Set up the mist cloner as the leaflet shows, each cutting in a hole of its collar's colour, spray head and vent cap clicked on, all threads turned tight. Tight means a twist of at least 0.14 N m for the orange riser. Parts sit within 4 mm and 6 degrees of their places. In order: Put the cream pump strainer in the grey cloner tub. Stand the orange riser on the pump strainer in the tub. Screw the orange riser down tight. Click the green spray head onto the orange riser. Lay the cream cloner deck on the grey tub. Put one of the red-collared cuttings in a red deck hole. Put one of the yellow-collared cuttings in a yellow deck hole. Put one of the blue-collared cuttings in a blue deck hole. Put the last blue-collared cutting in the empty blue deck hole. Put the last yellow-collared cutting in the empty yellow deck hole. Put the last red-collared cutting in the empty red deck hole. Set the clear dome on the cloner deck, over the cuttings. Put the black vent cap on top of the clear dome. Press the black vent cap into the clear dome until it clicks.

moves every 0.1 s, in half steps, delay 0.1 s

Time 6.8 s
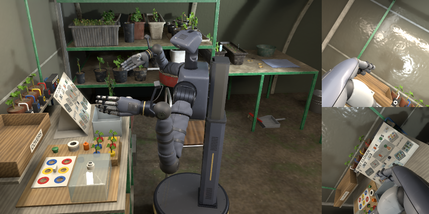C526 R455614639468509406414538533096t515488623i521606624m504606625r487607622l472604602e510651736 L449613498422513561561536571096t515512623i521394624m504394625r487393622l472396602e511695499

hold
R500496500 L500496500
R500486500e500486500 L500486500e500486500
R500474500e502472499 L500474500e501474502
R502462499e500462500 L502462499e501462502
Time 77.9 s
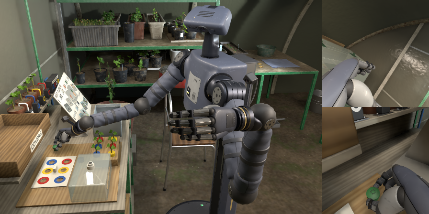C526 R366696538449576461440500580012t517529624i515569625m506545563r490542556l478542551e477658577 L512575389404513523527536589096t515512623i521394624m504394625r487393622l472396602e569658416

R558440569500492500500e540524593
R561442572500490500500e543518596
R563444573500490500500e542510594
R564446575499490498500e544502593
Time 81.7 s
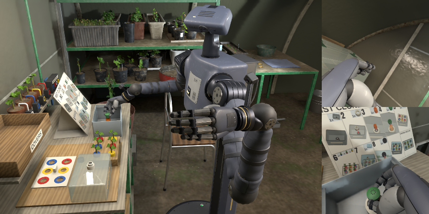C526 R422683601461577449421501561012t514529624i515569625m506545563r490543556l478542550e535651643 L512575390404513523527536589096t515512623i521394624m504394625r487393622l472396602e569657416

hold
R502518501502500499500
R503522503
R503530503504502501500e510510493
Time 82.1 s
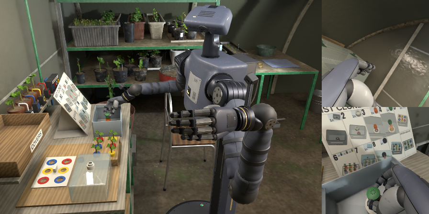C526 R422683601461577449421500561012t514529624i515569625m506545563r490543556l478542550e535651643 L512575390404513523527536589096t515512623i521394624m504394625r487393622l472396602e569658416

R505536503506502505500
R506540505505500503500t504539480i507460480
R504542505504500499500
R503540503
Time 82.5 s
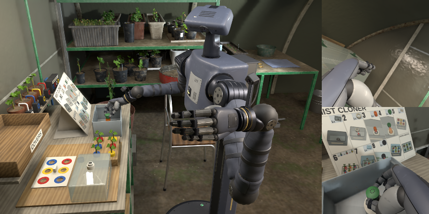C526 R423684602456576452421493561012t519530623i516569625m506545563r490543556l478542550e538653641 L513575389404513523527536589096t515512623i521394624m504394625r487393622l472396602e569658416

R501534502
R499518502497502490500
R496508501494502487500
R496508499
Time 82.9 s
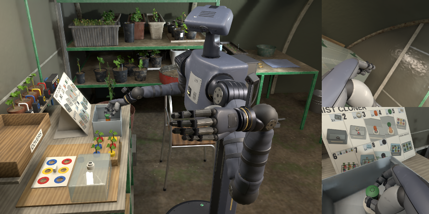C526 R423685602457576452421494561011t522531623i515570625m506545563r490543556l478542550e538654641 L513575389404513523527536589096t515512623i521394624m504394625r487393622l472396602e569658416

R498508501498500494500
hold
Rt502538481
hold
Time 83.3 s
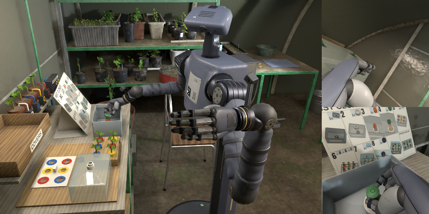C526 R423685602459577451421497561012t520531623i515570624m506545563r490543556l478542550e536653642 L512575390404513523527536589096t515512623i521394624m504394625r487393622l472396602e569658416

R498502501
R498496499
R498496499
hold
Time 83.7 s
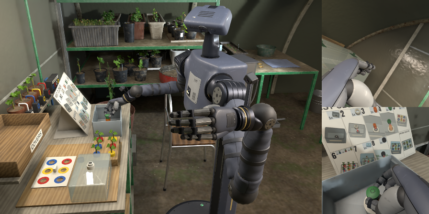C526 R423685602460577451421498562012t519530623i514570624m506545563r490543556l478542550e536652642 L512575390404513523527536589096t515512623i521394624m504394625r487393622l472396602e569658416

hold
R499500498t502530487i506468488
R500504500t501511497i502489498
Rt500499500i500501500
Rt500498500i500502500
Rt500497500i500503500
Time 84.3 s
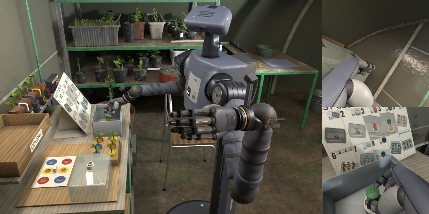C526 R423685602460577451421498561014t519529624i514571625m506545563r490543556l478542550e536652642 L512575390404513523527536589096t515512623i521394624m504394625r487393622l472396602e569657416

R500502500499500498500t500497500i500503500
Rt498489500i500508500m500499505r500498503l500499504
Rt497490501i500506501m500498507r500497504l500499503
Ri501502501m500499508r500498507l501498505
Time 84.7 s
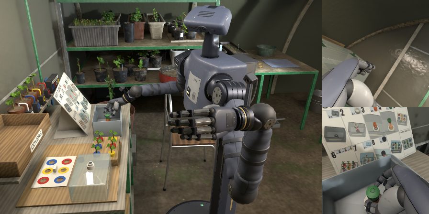C526 R423685602460577451421499561022t519523624i514576625m506544564r490542557l478541551e536652642 L512575390404513523527536589096t515512623i521394624m504394625r487393622l472396602e569658416

Rt498498500i501498500m500500506l501499502
Rm500501504r500499503l500500502
Rt499500500i500499500r500500502l500500502e507518481
Rm500500501r500500502e513540461
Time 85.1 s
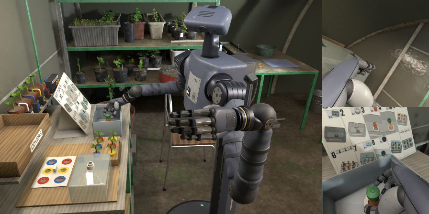C526 R423685602460577451421499561028t516517624i515577625m506543573r490540563l478540556e536652642 L512575390404513523527536589096t515512623i521394624m504394625r487393622l472396602e569658416

Rm500500501r500500502e515548450
Rl501500502e511548445
Re508544443
hold
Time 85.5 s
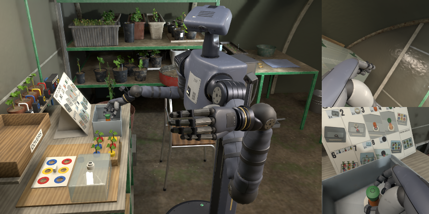C526 R423685602460577450421499561029t515516624i515577625m506543574r490540566l478540558e538661633 L512575390404513523527536589096t515512623i521394624m504394625r487393622l472396602e569657416

hold
Re500504494
hold
hold
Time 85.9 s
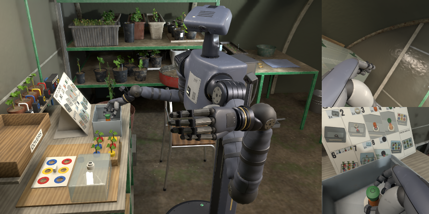C526 R423685602460577451421499561029t515516624i515577625m506544574r490540566l479540559e539665628 L512575390404513523527536589096t515512623i521394624m504394625r487393622l472396602e569657416

R503490503
R504480507
R498466501501496502500
R485458486501492502500t500504500i500496500
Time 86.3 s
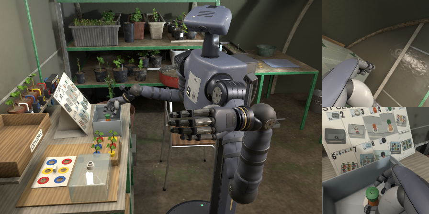C526 R423684602460577450421499561029t515516624i515577625m506544574r490540566l479540559e539664629 L512575390404513523527536589096t515512623i521394624m504394625r487393622l472396602e569657416

R468458455498486501500t500505500i500495500
R455464426498482501500i500495500
R451470410498480501500t500504500i500495500
R454476405498480501500t500504500i500495500
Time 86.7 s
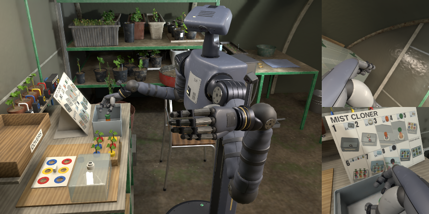C526 R418675593465577446416499554023t516521624i515573625m506544574r490540566l479540559e529663630 L512575390404513523527536589096t515512623i521394624m504394625r487393622l472396602e569657416

R455482405498480501500t500504500
R457490402498480501500t500505499i501494499
R457500402498478501500t501516496i502483495m500500497r500501498l500500498
R457510402498478501500t500504499i500496499m500500499r500501500l500499500
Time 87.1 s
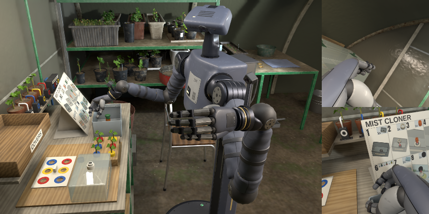C526 R408671572473576441409499540015t516525624i516567625m506544574r490540566l479540559e511664624 L512575390404513523527536589096t515512623i521394624m504394625r487393622l472396602e569657416

R457518402498480501500t499496501i499506501m500500501r500500501l500499501
R457526402498480501500
R459532404498480501500
R460534405498480501500
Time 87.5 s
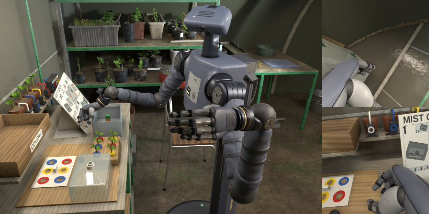C526 R398674550483575436403499525012t515528624i516566625m506544574r490540566l479539559e498665612 L512575390404513523527536589096t515512623i521394624m504394625r487393622l472396602e569657416

R460536405498480501500
R458538406496480501500
R459540408496480499500
R459538408498480499500
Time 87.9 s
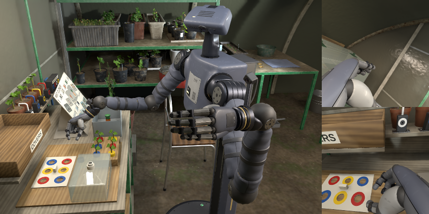C526 R390682530493574433400499510014t515526624i515567625m506544574r490540566l479539559e487663598 L512575390404513523527536589096t515512623i521394624m504394625r487393622l472396602e569657416

R455532409498482501500
R454528413498484501500
R462520434500488500500
R474512455500494500500
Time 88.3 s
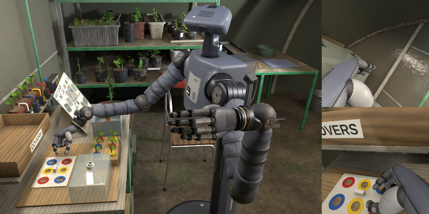C526 R382688512502573432400500497014t515526624i515567625m506544574r490540566l479539559e474655582 L512575390404513523527536589096t515512623i521394624m504394625r487393622l472396602e569657416

R488506481
R496502495
hold
hold
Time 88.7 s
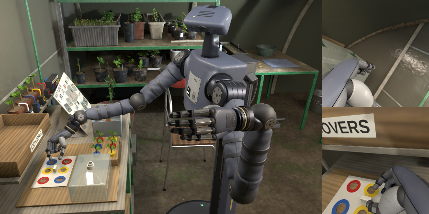C526 R377690504505573432400500492014t515526624i515567625m506544574r490540566l479539559e470651575 L512575390404513523527536589096t515512623i521394624m504394625r487393622l472396602e569657416

R500510494
R502522487
R504534478
R503538474t500504500i499498500
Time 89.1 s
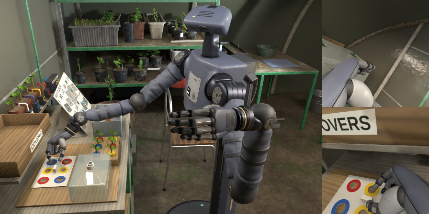C526 R377692503505573432400500493014t515526624i515567625m506544574r490540566l479539559e470650573 L512575390404513523527536589096t515512623i521394624m504394625r487393622l472396602e569657416

R502532479t500505500
R500520485i500497500
R500510494t500504500i500497500
Rt500503500i500497500
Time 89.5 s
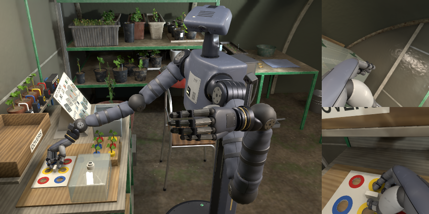C526 R377699498505573432400500492009t515530624i515566625m506544574r490540566l479539559e470649567 L512575389404513523527536589096t515512623i521394624m504394625r487393622l472396602e569658416

Rt500503500i500497500
Rt500504500i500496500
R500500500
Rt500499500i501496500
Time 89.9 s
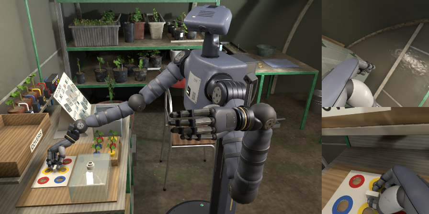C526 R378699498505573432400500493004t515534624i515562625m506544574r490540566l479539559e470648567 L512575390404513523527536589096t515512623i521394624m504394625r487393622l472396602e569657416

Ri501496500
Rt500502499i500499499
Rt500508498i500495498m500500498r500500498l500501499
Rt501513496i501491496m500500497r500500497l501500497
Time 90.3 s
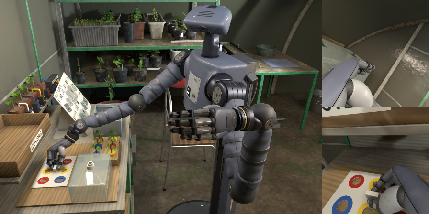C526 R377699498505573432400500493003t515533624i516559625m506544574r490540566l479539559e470648567 L512575390404513523527536589096t515512623i521394624m504394625r487393622l472396602e569657416

Rt501513496i502489496m500500497r500500497l501501497
Rm500500497r500500497
Rt501511497m500500497r500500497l501501498
Rm500500497r500500497l500500498
